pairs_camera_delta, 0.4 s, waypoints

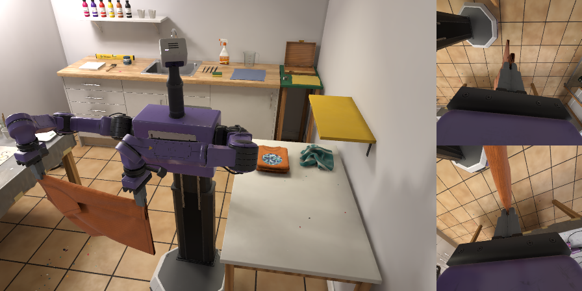R -671 112 1127, 0 85 53, -34 50 -80, 4. L -258 188 1005, 0 85 53, -34 50 -80, 4. Base. Camera 1094, 0 -85 -53

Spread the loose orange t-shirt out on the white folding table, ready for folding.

R: position x=+1 y=-1 z=+0 rotation rx=-0.3 ry=-0.2 rz=+0.1 grip=-3 | L: position x=+1 y=-1 z=+1 rotation rx=-0.2 ry=-0.5 rz=-0.4 grip=-3 | base forward=-11 left=-1 turn_left=+12.1
